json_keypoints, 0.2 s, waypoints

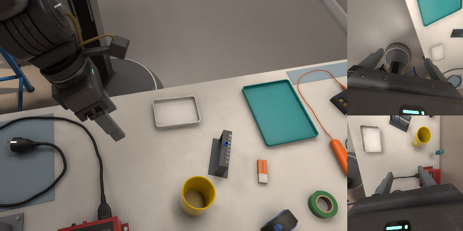R 427 -487 225, 40 3 -92, 69 -68 27, 66. L 538 -31 279, 0 0 -100, 0 -100 0, 110. Camera 615 -672 661, -18 48 -86, 90 42 5
{"right": {"points": [379.7, -490.8, 334.9, 397.7, -457.7, 213.1, 456.9, -516.0, 236.6]}, "left": {"points": [538.0, -31.1, 398.7, 538.0, -96.0, 278.7, 537.9, 34.0, 278.7]}}

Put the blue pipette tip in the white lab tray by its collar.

{"right": {"points": [388.5, -481.6, 337.2, 400.7, -460.7, 212.0, 469.4, -504.0, 241.2]}, "left": {"points": [537.9, -31.1, 398.7, 537.9, -96.0, 278.7, 537.9, 34.0, 278.7]}}
